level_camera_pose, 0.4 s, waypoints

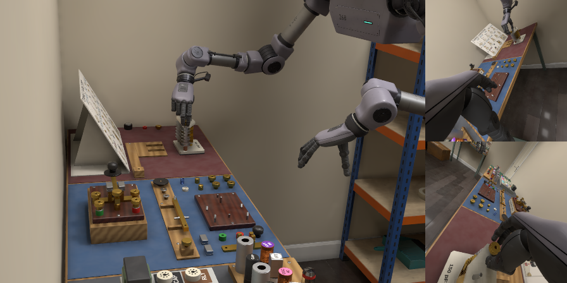R -66 591 1832, -1 100 -3, -4 -3 -100, 32, tips 15 23 124, 23 70 125, 5 70 125, -11 40 66, -27 37 59. L 329 532 1305, -5 100 2, 91 5 -42, 96, tips 15 12 123, 26 -105 124, 5 -106 125, -16 -106 122, -40 -102 103. Base. Camera 721, 2 34 94, 100 -5 0
R483648708499600497496497400032t500500500i500500500m500500500r500500500l500500500 L582633576495600502591505458096t500500500i500500500m500500500r500500500l500500500 B500500500

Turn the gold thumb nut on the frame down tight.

R483647708503600496566495425032t500501500m500499500r500501500
